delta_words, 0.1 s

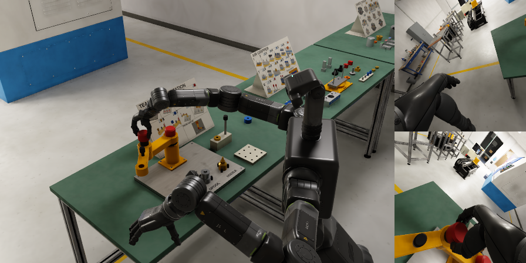R -270 956 1507, 0 100 0, -83 0 55, 43, tips 15 15 124, 25 72 125, 6 74 125, -10 43 56, -22 42 51. L -139 852 801, 0 100 0, 97 0 -24, 96, tips 15 12 123, 21 -106 124, 4 -106 125, -13 -107 122, -28 -104 102. Base. Camera 1234, -2 53 85, 100 3 0

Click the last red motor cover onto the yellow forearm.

R down 6 tipaway 0 close 15t502533491i498486496m500483494r500500500l501499500 L right 0 B500500500
